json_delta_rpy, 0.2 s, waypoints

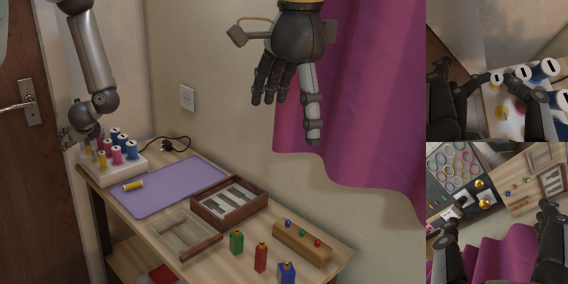R 529 -109 452, 0 0 -100, 0 100 0, 126, tips 0 -75 145, 23 74 147, 0 74 147, -23 74 147. L 171 591 106, -7 75 -66, 99 11 1, 15, tips 0 17 144, 23 -78 145, 0 -16 146, -23 -78 145. Base. Camera 283 -573 673, 24 85 -47, 96 -27 0

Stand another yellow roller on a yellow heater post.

{"right": {"position": {"x": 0.4, "y": -0.2, "z": -0.3}, "index": {"index_x": 0.0, "index_y": -0.1, "index_z": 0.0}, "middle": {"middle_x": 0.0, "middle_y": -0.1, "middle_z": 0.0}, "ring": {"ring_x": 0.0, "ring_y": -0.1, "ring_z": 0.0}}, "left": {"position": {"x": 0.4, "y": -0.4, "z": -5.1}, "rotation": {"roll": 0.0, "pitch": 0.0, "yaw": -0.1}, "grip": 0.00, "thumb": {"thumb_x": 0.0, "thumb_y": -18.7, "thumb_z": -8.2}, "index": {"index_x": 0.0, "index_y": 0.1, "index_z": 0.1}, "middle": {"middle_x": 0.0, "middle_y": 29.5, "middle_z": -15.0}, "ring": {"ring_x": 0.0, "ring_y": -0.2, "ring_z": -0.3}}, "base": {"forward": 0.0, "left": 0.1, "turn_left": 0.0}}
